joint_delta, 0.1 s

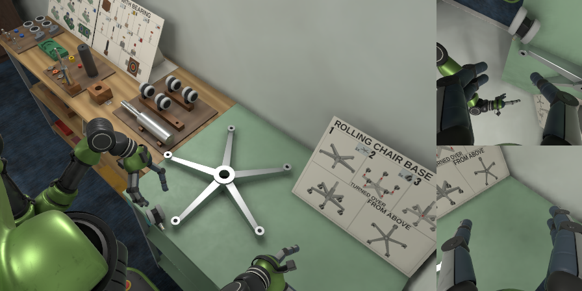R joints 41 -17 138 44 -74 73, 450 -435 144, 64 -51 -57, -62 -79 0, 126, tips 0 -75 146, 12 74 147, -12 74 147. L joints -11 -11 142 22 -95 -133, 353 29 137, -18 -68 -71, 94 9 -32, 72, tips 0 45 146, 12 -44 146, -12 -43 147. Torso joints 514. Base. Camera 107 -479 1033, 45 43 -78, 68 -73 -1

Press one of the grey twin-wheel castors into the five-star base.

Ri500500500m500500500 L487488513483523394501t500500500i500500501m500499500 B500500500
